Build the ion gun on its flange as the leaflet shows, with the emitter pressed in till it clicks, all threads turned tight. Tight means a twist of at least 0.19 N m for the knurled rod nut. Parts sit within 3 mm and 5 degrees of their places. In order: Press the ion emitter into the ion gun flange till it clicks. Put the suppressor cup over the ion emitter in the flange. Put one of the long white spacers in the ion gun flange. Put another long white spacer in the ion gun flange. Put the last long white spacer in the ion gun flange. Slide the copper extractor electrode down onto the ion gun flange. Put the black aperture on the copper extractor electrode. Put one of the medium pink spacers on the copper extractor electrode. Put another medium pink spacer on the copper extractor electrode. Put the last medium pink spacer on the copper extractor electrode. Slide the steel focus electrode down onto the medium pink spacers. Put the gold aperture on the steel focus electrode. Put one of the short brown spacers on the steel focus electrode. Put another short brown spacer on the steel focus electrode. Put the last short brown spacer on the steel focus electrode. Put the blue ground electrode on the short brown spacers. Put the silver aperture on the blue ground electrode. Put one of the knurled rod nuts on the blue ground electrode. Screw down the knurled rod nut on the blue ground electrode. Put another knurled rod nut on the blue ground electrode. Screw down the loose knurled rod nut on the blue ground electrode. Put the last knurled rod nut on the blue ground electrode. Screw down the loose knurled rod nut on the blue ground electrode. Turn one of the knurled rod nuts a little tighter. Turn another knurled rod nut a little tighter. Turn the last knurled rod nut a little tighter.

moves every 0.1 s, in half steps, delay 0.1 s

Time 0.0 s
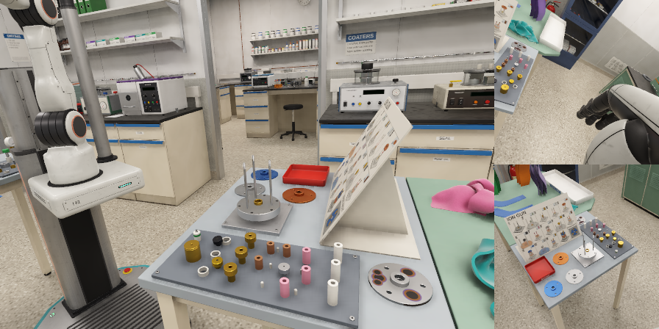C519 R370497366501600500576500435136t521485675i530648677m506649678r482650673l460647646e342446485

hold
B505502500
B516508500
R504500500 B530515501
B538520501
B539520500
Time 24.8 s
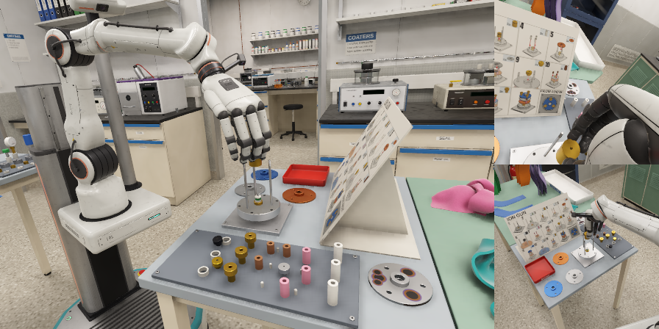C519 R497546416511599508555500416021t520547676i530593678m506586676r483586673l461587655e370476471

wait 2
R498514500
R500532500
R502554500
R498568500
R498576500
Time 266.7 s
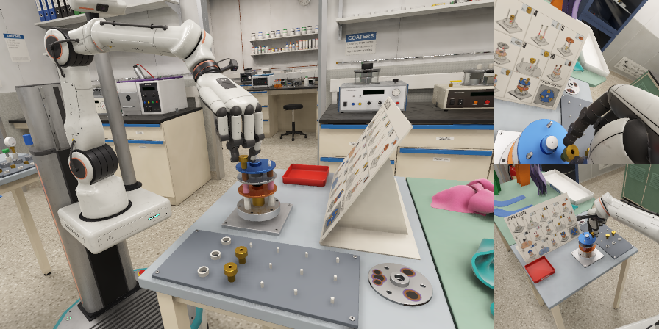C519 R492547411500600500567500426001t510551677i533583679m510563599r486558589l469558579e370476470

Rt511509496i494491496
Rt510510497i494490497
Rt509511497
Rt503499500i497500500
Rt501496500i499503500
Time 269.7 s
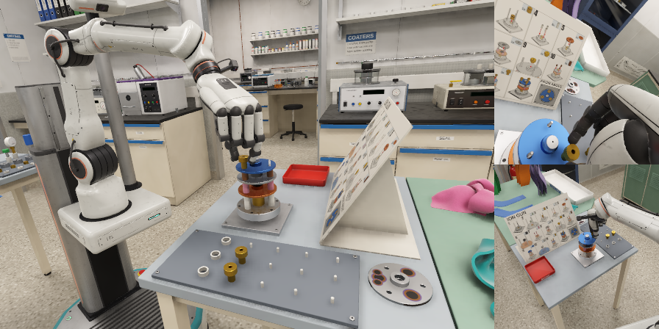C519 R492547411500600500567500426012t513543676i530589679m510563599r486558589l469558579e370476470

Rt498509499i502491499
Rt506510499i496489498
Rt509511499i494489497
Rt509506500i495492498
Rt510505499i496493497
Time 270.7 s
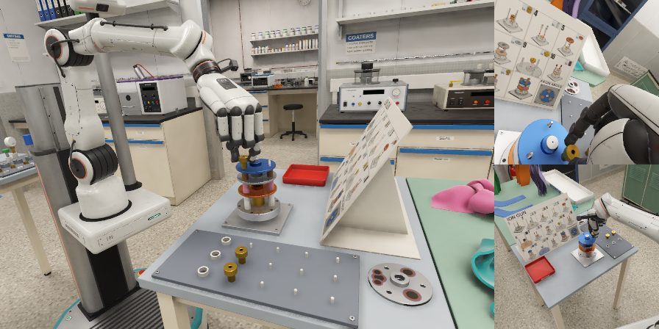C519 R492547411500600500567500426003t512550676i531584679m510563599r486558589l469558579e370476470

Rt510510497i495490497
Rt509511497
Rt504499500i498501500
Rt502496500i499503500
Rt500495500i500504500
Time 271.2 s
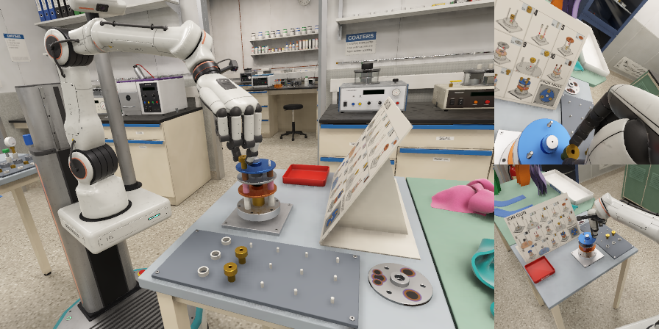C519 R492547411500600500567500426008t521546676i522587679m510563599r486558589l469558579e370476470

Rt495497499i505502499
Rt488501500i511499500
Rt484507500i514494500
Rt486509500i512492500
Rt495509499i505492499
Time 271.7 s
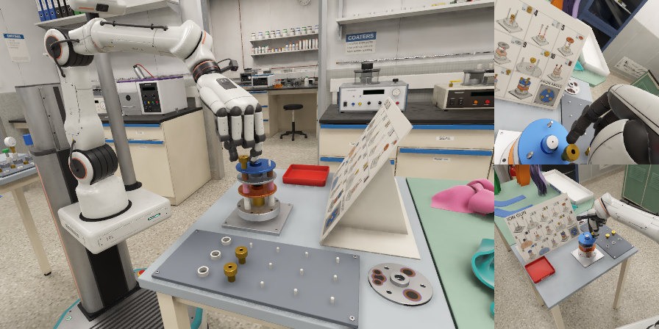C519 R492547411500600500567500426010t509544676i534588679m510563599r486558589l469558579e370476470

Rt504510499i498491498
Rt509511499i494489497
Rt510507500i495491498
Rt509506500i496492498
Rt510505499i496493497
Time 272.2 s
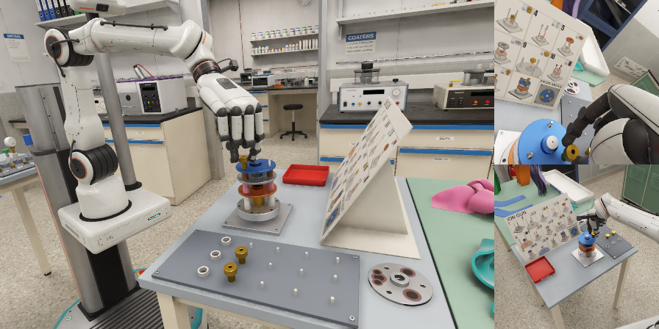C519 R492547411500600500567500426000t506554676i536580678m510563599r486558589l469558579e370476470

Rt511505498i495493496
Rt512505498i494493497
Rt513506498i493492497
Rt513508497i493491496
Rt512509497i494490496
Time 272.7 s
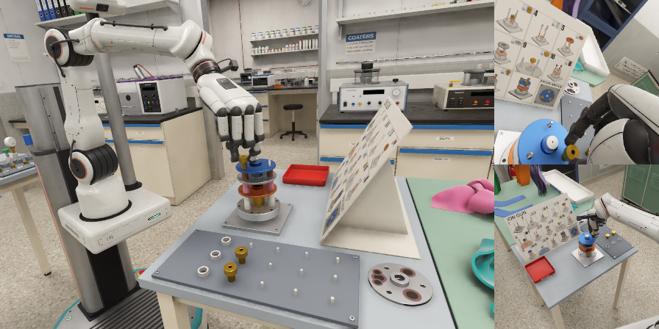C519 R492547411500600500567500426004t512549676i531584679m510563599r486558589l469558579e370476470

Rt511511496i496489496
Rt504500500i497499500
Rt501497500i499502500
Rt500495500i500504500
Rt497497499i502503499
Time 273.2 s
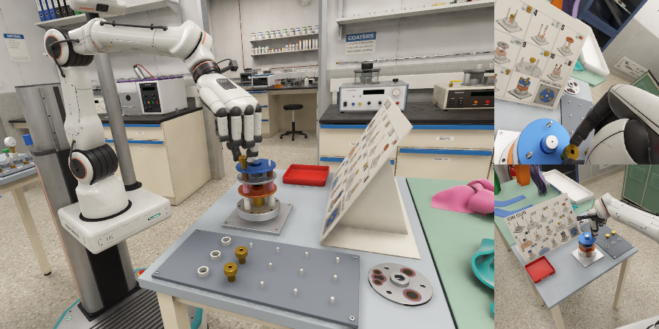C519 R492547411500600500567500426009t522545676i522588679m510563599r486558589l469558579e370476470

Rt491500500i508500500
Rt485505500i513496500
Rt485508500i514492500
Rt491508500i508492500
Rt500509500i501491499
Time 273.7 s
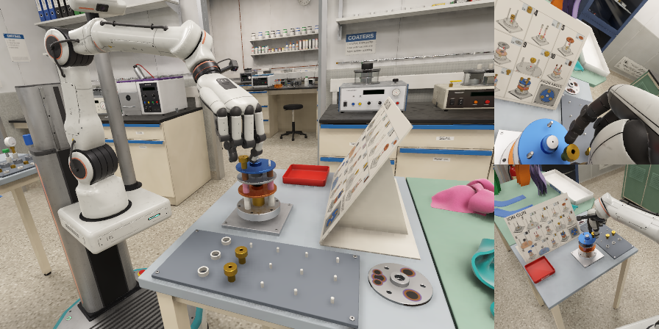C519 R492547411500600500567500426007t507547676i536586679m510563599r486558589l469558579e370476470

Rt507511499i495489498
Rt509511499i494489497
Rt509506499i495493497
Rt510505499
Rt510505499i495493497
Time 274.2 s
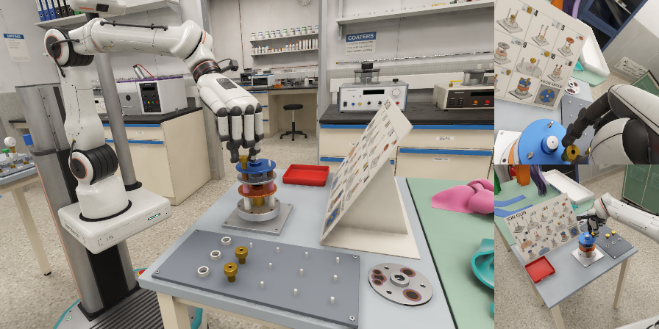C519 R492547411500600500567500426000t506554676i536580679m510563599r486558589l469558579e370476470

Rt511506498i495493497
Rt511506497i493493496
Rt512507497i494492496
Rt512508497i494491496
Rt510510497i495490497
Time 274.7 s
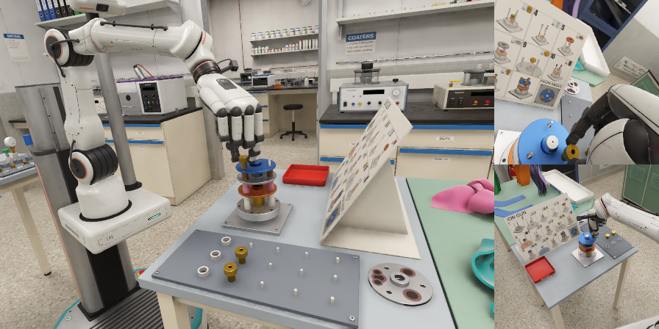C519 R492547411500600500567500426005t514548676i528585678m510563599r486558589l469558579e370476470

Rt509511497
Rt503498500i498501500
R498498500t502496500i500504500
Rt499496500i501504500
Rt494498500i506502500
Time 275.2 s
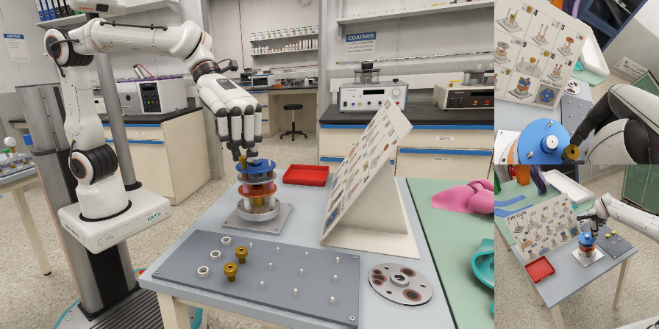C519 R492547411500600500567500426010t521544677i522588679m510563599r486558589l469558579e370476470

Rt487502500i512497500
Rt485507500i515493500
Rt488509499i511491499
Rt496509499i503492499
Rt505510499i497491498
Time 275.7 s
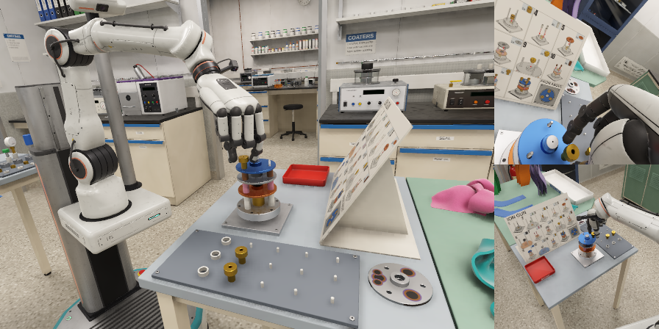C519 R492547411500600500567500426004t505548676i539584678m510563599r486558589l469558579e370476470

Rt509511499i494489497
Rt510506500i495491498
Ri495492497
Rt510506499i495492497
Rt511506498i494493497
